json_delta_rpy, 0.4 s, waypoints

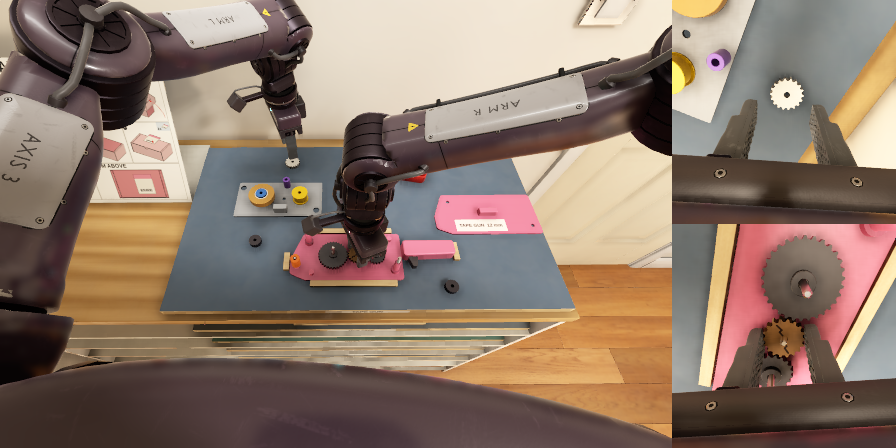R 408 -7 36, 0 0 -100, 88 47 0, 34. L 647 170 81, -1 0 -100, 89 46 -1, 45. Base. Camera 127 7 585, 53 5 -85, 10 -99 0

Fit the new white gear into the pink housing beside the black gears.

{"right": {"position": {"x": -0.8, "y": 0.5, "z": 0.5}, "rotation": {"roll": -0.4, "pitch": -0.2, "yaw": 0.0}, "grip": 0.22}, "left": {"position": {"x": 5.2, "y": 0.4, "z": -0.2}, "rotation": {"roll": 0.0, "pitch": -0.2, "yaw": 0.6}}, "base": {"forward": -0.2, "left": -0.1, "turn_left": 0.0}}
